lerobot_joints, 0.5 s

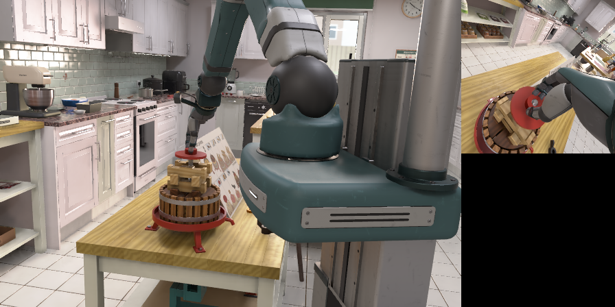R joints 78 36 108 -1 16, 209 -571 280, 16 1 -99, 0 -100 -1, 28, tips 15 24 124, 22 66 125, 4 68 125. Torso joints 811. Base. Camera 281 671 531, -15 -97 -21, -99 15 4
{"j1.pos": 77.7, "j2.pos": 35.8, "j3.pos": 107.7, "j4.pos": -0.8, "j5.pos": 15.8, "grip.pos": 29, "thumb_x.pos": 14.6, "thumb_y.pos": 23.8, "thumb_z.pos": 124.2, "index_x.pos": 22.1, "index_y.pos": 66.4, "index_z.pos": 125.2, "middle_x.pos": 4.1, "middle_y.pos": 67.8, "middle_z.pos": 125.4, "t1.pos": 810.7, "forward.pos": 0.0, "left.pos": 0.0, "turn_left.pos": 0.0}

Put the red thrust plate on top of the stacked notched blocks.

{"j1.pos": 77.7, "j2.pos": 37.2, "j3.pos": 107.6, "j4.pos": -2.2, "j5.pos": 15.8, "grip.pos": 14, "thumb_x.pos": 17.6, "thumb_y.pos": 48.8, "thumb_z.pos": 116.2, "index_x.pos": 20.6, "index_y.pos": 50.5, "index_z.pos": 120.2, "middle_x.pos": 4.7, "middle_y.pos": 57.3, "middle_z.pos": 121.4, "t1.pos": 810.9, "forward.pos": 0.0, "left.pos": 0.0, "turn_left.pos": 0.0}
